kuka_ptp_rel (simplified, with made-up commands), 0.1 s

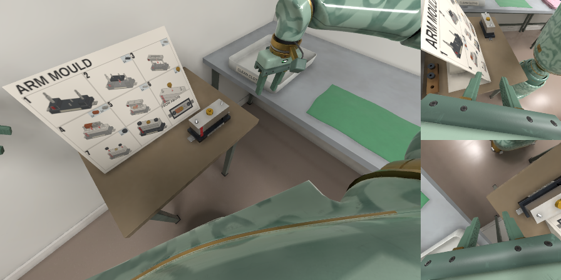R joints 118 66 -106 111 -117 104 -169, 471 -338 150, 0 0 -100, 0 100 0, 47. L joints 63 71 -38 94 -87 109 -107, 470 323 224, -4 -78 -63, -100 6 -2, 38. Torso joints 243. Base. Camera 170 -24 481, 48 -18 -86, -36 -93 0

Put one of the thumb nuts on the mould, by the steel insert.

L: PTP_REL {A1 -0.56, A2 -1.74, A3 0.12, A4 -3.74, A5 -0.40, A6 -2.64, A7 1.03}
